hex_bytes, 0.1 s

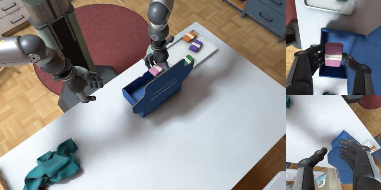R -219 792 449, 33 94 9, 12 -13 98, 32, tips 0 -25 145, 23 24 146, 0 24 146, -23 24 147. L 30 892 620, 0 100 0, 69 0 -72, 41, tips 0 30 145, 23 -29 147, 0 -29 147, -23 -29 147. Base. Camera 1841, -4 88 48, 100 4 0

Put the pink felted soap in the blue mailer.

800800800800800800BE78008008008008008008008008008008008006EA80B83080A80284DC9A800800800800800800800800800800800800800800800
